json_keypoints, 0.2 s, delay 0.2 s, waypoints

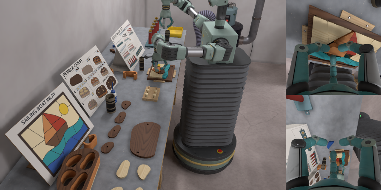R 356 -360 225, 0 0 -100, -67 74 0, 34, tips 0 -25 133, 22 12 133, -22 13 133. L 432 34 48, -4 -3 -100, 61 -79 0, 25, tips 0 22 133, 16 -9 132, -18 -11 133. Base. Camera 582 1763 981, -2 -83 -55, -100 2 0
{"right": {"points": [355.9, -360.0, 344.9, 374.3, -379.7, 224.9, 338.3, -339.9, 224.9], "thumb": [0.0, -24.8, 132.5], "index": [21.6, 12.0, 132.7], "middle": [-21.7, 12.6, 132.9]}, "left": {"points": [436.0, 37.3, 167.5, 445.3, 15.9, 47.6, 417.8, 51.5, 47.6], "thumb": [0.0, 21.6, 132.8], "index": [16.4, -9.3, 132.5], "middle": [-18.1, -10.9, 133.0]}, "base": [0.0, 0.0, 0.000]}

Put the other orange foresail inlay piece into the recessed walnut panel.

{"right": {"points": [356.6, -359.7, 344.6, 375.0, -379.5, 224.7, 339.0, -339.7, 224.6], "thumb": [0.0, -25.5, 132.4], "index": [21.7, 12.0, 132.7], "middle": [-21.9, 12.8, 133.0]}, "left": {"points": [434.1, 37.7, 167.2, 439.1, 22.0, 47.4, 420.6, 46.0, 47.3], "thumb": [0.0, 19.3, 131.4], "index": [14.8, -8.6, 131.2], "middle": [-13.3, -6.9, 130.1]}, "base": [0.2, -0.6, 0.001]}
